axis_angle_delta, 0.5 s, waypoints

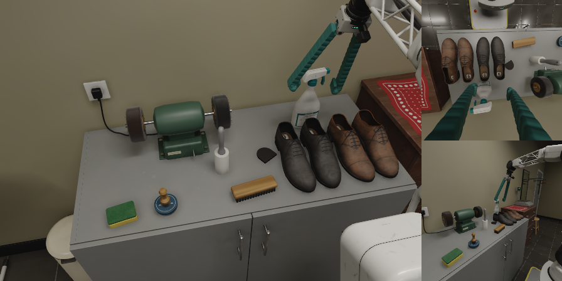R 796 -88 274, 30 8 -95, 16 98 13, 123. Camera -68 399 970, 69 -9 -71, -17 -98 -4

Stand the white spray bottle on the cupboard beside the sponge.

position: 2.9 -4.2 1.0; rotation: -0.66 -0.20 0.73 12.1; gripper: 13.1
